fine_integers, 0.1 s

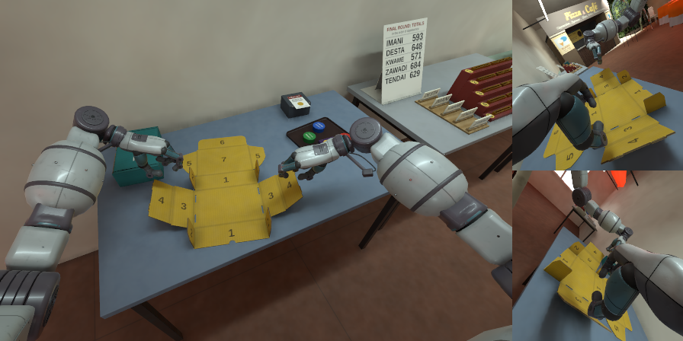R 632 -219 151, 22 36 -91, -2 93 37, 21, tips 24 30 133, 25 87 135, 9 54 93. L 720 171 153, -10 -27 -96, 0 96 -27, 21, tips 24 -29 134, 25 -87 135, 9 -54 93. Base. Head -10 47. Camera 132 -14 749, 67 -12 -73, -17 -98 0
63216,-21943,15122,258,28658,5466,2055,2441,2990,13279,2523,8720,13476,865,5449,9259,71999,17146,15300,-287,-30105,4181,2078,2407,-2947,13374,2516,-8706,13518,853,-5424,9261,0,0,0,-1753,8209

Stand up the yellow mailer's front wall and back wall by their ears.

61451,-20283,15260,265,27384,4369,2077,2434,2968,13279,2446,8731,13533,866,5459,9260,75056,14019,14358,-186,-29789,1865,2062,2413,-3012,13355,2504,-8801,13535,852,-5422,9249,-10,7,2,-1751,8212
